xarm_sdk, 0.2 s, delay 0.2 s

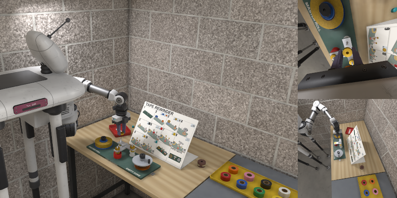R 616 -11 140, 1 -1 -100, 100 1 1, 28. Base. Camera -472 -1221 996, 69 63 -36, 68 -73 3
arm.set_servo_cartesian([615.9, -10.6, 139.7, 179.6, 0.4, 90.4])
arm.set_gripper_position(218)
base.move(0.0, 0.0, 0.0)

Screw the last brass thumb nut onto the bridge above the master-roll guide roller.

arm.set_servo_cartesian([615.8, -4.6, 114.6, 179.5, 0.4, 90.4])
arm.set_gripper_position(1)
